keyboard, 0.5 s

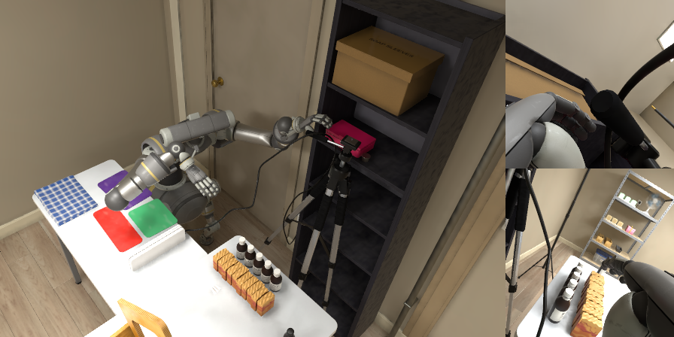R -135 1235 1265, 36 93 -6, 58 -27 -77, 81, tips 13 8 104, 21 116 86, 4 123 91, -14 117 86, -27 91 84. L 321 960 1309, 77 16 -62, -12 99 10, 45, tips 13 -10 104, 18 -68 105, 3 -68 106, -10 -69 102, -23 -70 92. Camera 2293, 3 66 75, 100 -4 0

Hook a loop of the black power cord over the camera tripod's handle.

L> a81 f20 w59 i2 e2 j2 x1
